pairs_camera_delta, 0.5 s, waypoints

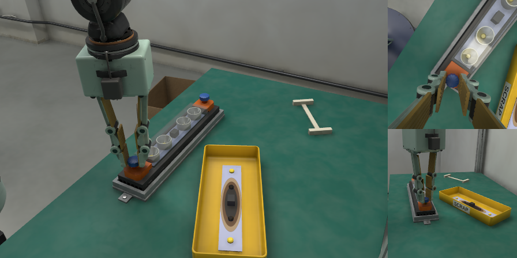R -131 54 779, 4 82 57, 100 -1 -6, 26. Camera 578, -4 -82 -57

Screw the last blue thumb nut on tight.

position x=+0 y=+0 z=+0 rotation rx=+2.0 ry=+37.9 rz=+26.5 grip=-5
